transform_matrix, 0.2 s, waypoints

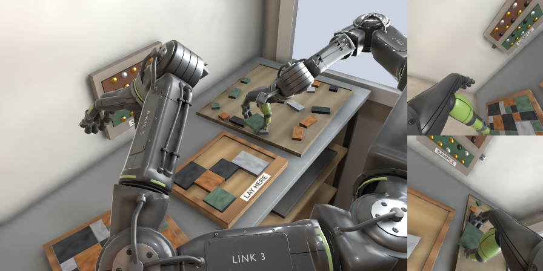R 462 -189 66, 7 -3 -100, 96 -26 8, 54, tips 15 10 125, 24 79 125, 6 79 125, -10 42 56, -22 41 51. L 513 259 275, 14 30 -94, -99 0 -15, 96, tips 15 12 123, 21 -106 124, 4 -106 125, -13 -107 122, -28 -104 102. Base. Camera 45 570 701, 50 -60 -63, -80 -60 -5
right matrix: 0.262 0.962 0.075 0.462 0.965 -0.261 -0.028 -0.189 -0.008 0.080 -0.997 0.066; gripper: 0.054; thumb: 0.015 0.010 0.125; index: 0.024 0.079 0.125; middle: 0.006 0.079 0.125; ring: -0.010 0.042 0.056; little: -0.022 0.041 0.051
left matrix: 0.047 -0.989 0.141 0.513 -0.954 -0.002 0.300 0.259 -0.297 -0.149 -0.943 0.275; gripper: 0.096; thumb: 0.015 0.012 0.123; index: 0.021 -0.106 0.124; middle: 0.004 -0.106 0.125; ring: -0.013 -0.107 0.122; little: -0.028 -0.104 0.102
base: 0.000 0.000 0.000

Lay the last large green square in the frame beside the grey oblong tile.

right matrix: 0.164 0.983 0.086 0.479 0.986 -0.163 -0.014 -0.138 0.001 0.087 -0.996 0.066; gripper: 0.039; thumb: 0.015 0.025 0.123; index: 0.023 0.072 0.125; middle: 0.006 0.072 0.124; ring: -0.011 0.042 0.057; little: -0.021 0.041 0.051
left matrix: 0.047 -0.989 0.142 0.513 -0.954 -0.002 0.299 0.259 -0.295 -0.149 -0.944 0.275
